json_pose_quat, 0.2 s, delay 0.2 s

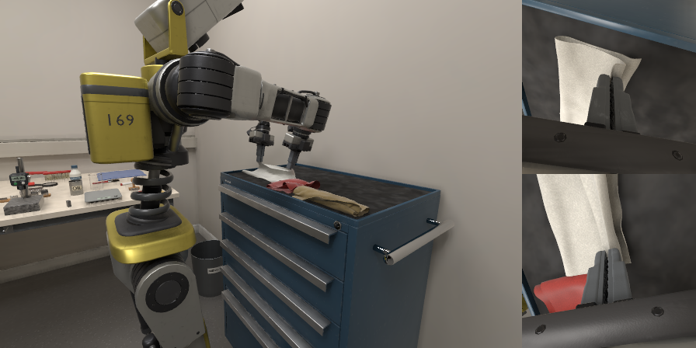R 510 93 453, -14 25 -96, 99 4 -14, 2. L 513 314 453, -24 -17 -95, 97 -3 -24, 2. Base. Camera -117 -626 614, 55 81 -20, 83 -56 0
{"right": {"position": [0.510, 0.093, 0.453], "rotation": [0.139, -0.693, -0.706, -0.040], "gripper": 0.002}, "left": {"position": [0.513, 0.314, 0.453], "rotation": [0.023, -0.703, -0.696, 0.148], "gripper": 0.002}, "base": [0.000, 0.000, 0.000]}

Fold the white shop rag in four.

{"right": {"position": [0.519, 0.093, 0.435], "rotation": [0.135, -0.694, -0.706, -0.037], "gripper": 0.003}, "left": {"position": [0.522, 0.315, 0.435], "rotation": [0.023, -0.703, -0.695, 0.150], "gripper": 0.003}}
